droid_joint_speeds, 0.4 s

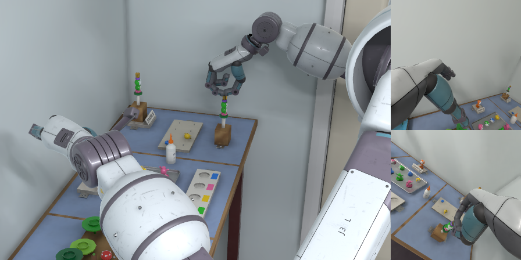R joints 13 46 4 104 53 -72 -9, 607 -475 958, 2 -1 -100, 96 28 1, 0, tips 24 49 131, 28 63 133, 9 54 86. L joints 15 54 -9 118 65 -37 43, 632 253 1128, 27 -72 -63, -95 -10 -29, 119, tips 21 13 152, 30 -130 154, 6 -130 154. Torso joints 570. Base. Camera -76 1231 1762, 37 -81 -45, -91 -42 2

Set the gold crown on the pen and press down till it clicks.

[0.00, -0.02, -0.01, -0.04, -0.01, 0.04, -0.03, 1.00, 0.000, 0.000, 0.000, 0.000, 0.000, 0.000, 0.000, 0.000, -0.015, 0.02, -0.01, -0.01, 0.00, -0.01, -0.01, 0.01, 0.00, 0.000, 0.000, 0.000, 0.000, 0.000, 0.000, 0.000, 0.000, 0.000, -0.002, 0.000, 0.000, 0.000]
